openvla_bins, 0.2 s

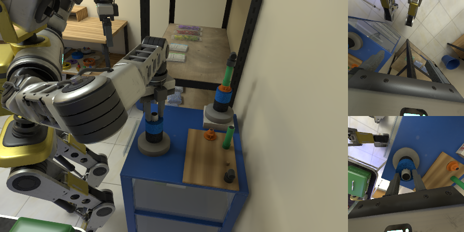R -61 -5 687, -6 79 62, 84 -29 46, 33. L -247 -293 821, -6 79 61, -34 -60 73, 110. Base. Camera 558, 6 -79 -61

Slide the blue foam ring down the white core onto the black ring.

143 107 115 128 127 128 77 128 128 128 128 128 128 255 128 128 128
